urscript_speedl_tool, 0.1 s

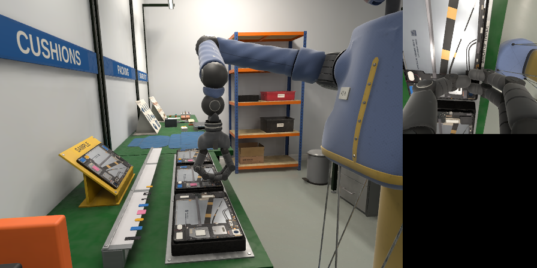R 38 325 855, 0 100 0, 100 0 8, 0, tips 0 -10 157, 15 7 158, -15 7 158. Base. Camera 1163, -1 18 98, 100 3 0

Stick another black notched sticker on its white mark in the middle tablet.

speedl(in_tool([-0.011, -0.070, -0.057, -0.01, 0.00, -0.51]), a=5)
rq_move(237)
set_thumb([0.000, -0.026, -0.001])
set_index([0.000, 0.032, -0.001])
set_middle([0.000, 0.032, -0.001])
set_base([0.000, 0.000, 0.00])
